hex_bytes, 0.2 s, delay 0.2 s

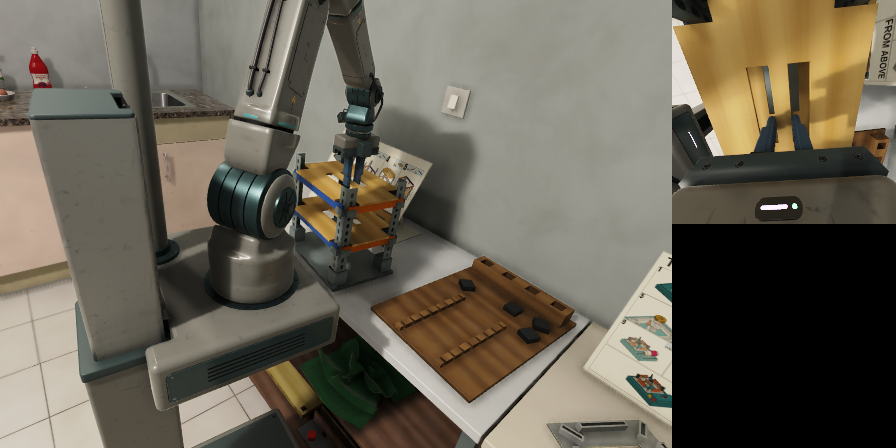R 83 352 919, 1 100 0, 85 -1 53, 21. Base. Camera 604, 5 47 88, 99 -11 0

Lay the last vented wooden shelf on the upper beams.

80680680F800800800A91800800800
